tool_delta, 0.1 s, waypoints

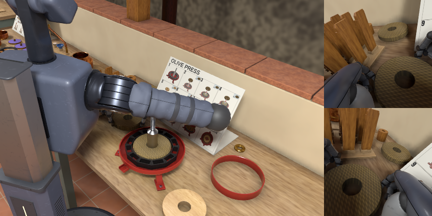R -63 815 1109, -33 94 1, 1 0 100, 44, tips 10 7 124, 12 89 125, 6 44 74, -10 40 66, -21 39 59. L -192 815 1112, 33 94 1, 1 0 -100, 44, tips 10 -6 124, 12 -88 125, 6 -44 74, -10 -40 66, -22 -39 60. Base. Camera 833, 2 56 83, 100 -4 0

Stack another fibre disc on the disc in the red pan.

R515501478501501498483t505510500i504489500m500500495r500500496l501500497 L513500477499501502486t506495501i503504501m500500500r500500500l501500500 B500500500
